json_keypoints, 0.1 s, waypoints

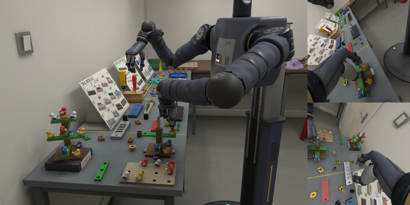R 420 -301 1131, 0 0 -100, 88 47 0, 38, tips 15 20 124, 24 73 125, 6 73 126, -10 41 66, -21 39 60. L 347 -19 930, -3 -2 -100, 36 93 -3, 25, tips 16 -27 125, 24 -66 125, 6 -67 125, -10 -43 56, -22 -42 51. Base. Camera 717 947 1374, -28 -91 -31, -95 30 -3
{"right": {"points": [420.2, -301.1, 1251.1, 394.2, -314.5, 1131.2, 445.2, -287.6, 1131.0], "thumb": [14.8, 20.3, 124.3], "index": [24.0, 72.7, 125.4], "middle": [6.4, 73.2, 125.6], "ring": [-9.8, 40.5, 66.0], "little": [-21.4, 38.6, 59.6]}, "left": {"points": [350.9, -16.3, 1050.4, 355.1, 2.1, 929.8, 338.9, -39.3, 931.1], "thumb": [16.0, -27.0, 124.9], "index": [23.9, -66.4, 125.0], "middle": [6.0, -66.7, 125.1], "ring": [-10.0, -42.9, 55.9], "little": [-22.0, -41.6, 50.7]}, "base": [0.0, 0.0, 0.000]}

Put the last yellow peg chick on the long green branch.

{"right": {"points": [419.1, -301.2, 1251.6, 394.1, -315.2, 1131.6, 445.1, -287.5, 1131.7], "thumb": [14.9, 19.5, 124.3], "index": [24.1, 73.4, 125.4], "middle": [6.5, 73.6, 125.5], "ring": [-9.8, 40.6, 66.2], "little": [-21.1, 38.6, 59.6]}, "left": {"points": [353.5, -6.2, 1065.4, 355.2, 13.6, 944.8, 344.9, -31.6, 946.1], "thumb": [15.0, -25.4, 123.9], "index": [23.9, -67.4, 125.0], "middle": [6.0, -66.8, 125.1], "ring": [-10.0, -41.1, 61.6], "little": [-22.0, -39.6, 54.7]}, "base": [-0.5, 0.0, 0.000]}
